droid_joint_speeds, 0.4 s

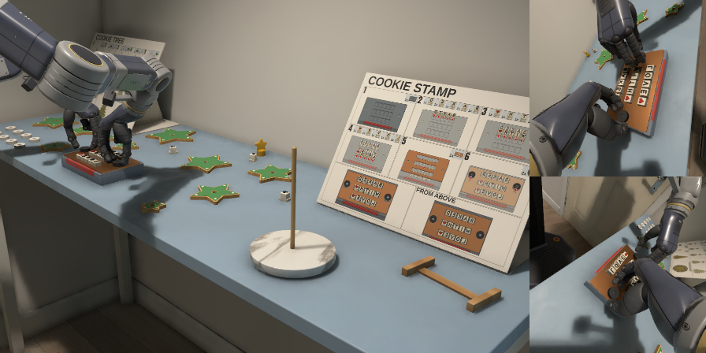R joints 46 55 -91 72 94 -72 -85, 447 -136 53, 0 0 -100, -25 97 0, 30, tips 15 24 125, 24 69 125, 6 69 125, -10 40 66, -21 39 59. L joints 5 9 -25 95 19 -69 -25, 446 25 54, 0 1 -100, -70 71 1, 30, tips 15 -24 124, 23 -69 125, 6 -69 125, -10 -41 65, -22 -39 59. Torso joints 698. Base. Camera -175 -1306 473, 64 68 -34, 73 -69 0

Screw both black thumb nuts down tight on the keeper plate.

[-0.76, 0.26, 0.03, -0.71, 0.16, -0.79, -1.44, 0.69, 0.000, 0.000, 0.000, 0.000, 0.000, 0.000, 0.000, 0.000, 0.000, 0.000, 0.000, 0.000, 0.000, 0.000, 0.000, -0.46, -0.03, -0.16, 0.04, -1.42, -0.18, 2.43, 0.69, 0.000, 0.000, 0.000, 0.000, 0.000, 0.000, 0.000, 0.000, 0.000, 0.000, 0.000, 0.000, 0.000, 0.000, 0.000, 0.000, 0.000, 0.000, 0.000]
